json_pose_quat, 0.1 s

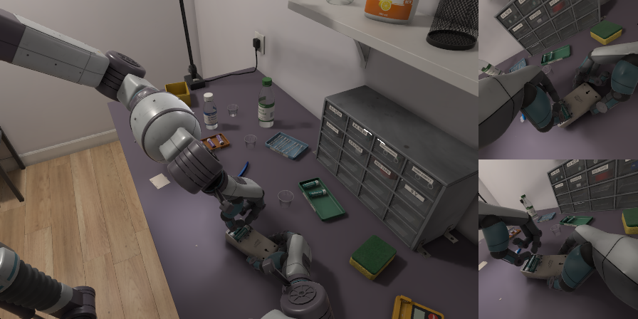R 591 -73 16, -39 68 -62, 87 50 0, 38, tips 23 17 153, 23 94 155, 9 56 78. L 559 -3 47, -8 -7 -99, -92 -38 10, 0, tips 24 -46 133, 27 -71 135, 9 -55 93. Camera 412 -498 703, 21 73 -65, 95 -31 -3
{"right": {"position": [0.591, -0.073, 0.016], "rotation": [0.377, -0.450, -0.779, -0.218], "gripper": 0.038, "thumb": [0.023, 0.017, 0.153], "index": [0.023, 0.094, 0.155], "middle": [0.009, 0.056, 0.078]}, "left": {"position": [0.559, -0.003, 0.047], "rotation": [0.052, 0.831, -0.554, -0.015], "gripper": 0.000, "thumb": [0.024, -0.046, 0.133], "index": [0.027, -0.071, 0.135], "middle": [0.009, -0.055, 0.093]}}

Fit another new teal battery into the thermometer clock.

{"right": {"position": [0.590, -0.073, 0.013], "rotation": [0.378, -0.452, -0.779, -0.216], "gripper": 0.023, "thumb": [0.025, 0.053, 0.145], "index": [0.026, 0.063, 0.147]}, "left": {"position": [0.557, -0.009, 0.038], "rotation": [0.030, 0.883, -0.469, 0.017], "index": [0.027, -0.070, 0.135], "middle": [0.008, -0.055, 0.093]}}
